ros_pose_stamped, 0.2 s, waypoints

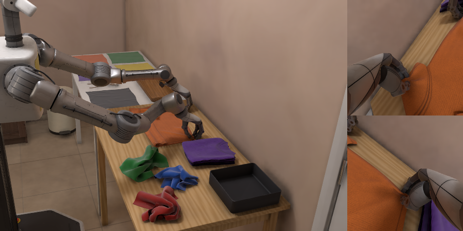R 801 -44 795, 0 0 -100, 100 6 0, 8, tips 18 43 131, 24 66 133, 7 69 134, -11 69 131. L 855 263 795, 1 0 -100, -89 45 -1, 12, tips 17 -41 130, 24 -68 133, 7 -72 134, -12 -72 131. Base. Camera 180 -1642 1747, 28 85 -44, 95 -30 4
right_pose: {position: {x: 0.8012, y: -0.0436, z: 0.7949}, orientation: {x: 0.686, y: 0.728, z: 0.000, w: 0.003}}
right_gripper: {position: 0.0080}
right_thumb: {thumb_x: 0.0177, thumb_y: 0.0434, thumb_z: 0.1306}
right_index: {index_x: 0.0240, index_y: 0.0658, index_z: 0.1334}
right_middle: {middle_x: 0.0066, middle_y: 0.0695, middle_z: 0.1338}
right_ring: {ring_x: -0.0114, ring_y: 0.0694, ring_z: 0.1314}
left_pose: {position: {x: 0.8549, y: 0.2626, z: 0.7955}, orientation: {x: -0.525, y: 0.851, z: -0.003, w: 0.002}}
left_gripper: {position: 0.0123}
left_thumb: {thumb_x: 0.0174, thumb_y: -0.0413, thumb_z: 0.1303}
left_index: {index_x: 0.0242, index_y: -0.0679, index_z: 0.1335}
left_middle: {middle_x: 0.0066, middle_y: -0.0716, middle_z: 0.1336}
left_ring: {ring_x: -0.0116, ring_y: -0.0717, ring_z: 0.1315}
base: {forward: 0.0000, left: 0.0000, turn_left: 0.000}

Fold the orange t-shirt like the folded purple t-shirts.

right_pose: {position: {x: 0.7989, y: -0.0437, z: 0.7937}, orientation: {x: 0.686, y: 0.728, z: -0.001, w: 0.002}}
right_gripper: {position: 0.0013}
right_thumb: {thumb_x: 0.0166, thumb_y: 0.0466, thumb_z: 0.1295}
right_index: {index_x: 0.0239, index_y: 0.0624, index_z: 0.1332}
right_middle: {middle_x: 0.0066, middle_y: 0.0665, middle_z: 0.1338}
right_ring: {ring_x: -0.0114, ring_y: 0.0654, ring_z: 0.1314}
left_pose: {position: {x: 0.8519, y: 0.2640, z: 0.7939}, orientation: {x: -0.525, y: 0.851, z: -0.002, w: 0.001}}
left_gripper: {position: 0.0058}
left_thumb: {thumb_x: 0.0164, thumb_y: -0.0453, thumb_z: 0.1303}
left_index: {index_x: 0.0242, index_y: -0.0639, index_z: 0.1335}
left_middle: {middle_x: 0.0066, middle_y: -0.0686, middle_z: 0.1336}
left_ring: {ring_x: -0.0116, ring_y: -0.0677, ring_z: 0.1315}
base: {forward: -0.0001, left: 0.0001, turn_left: 0.000}
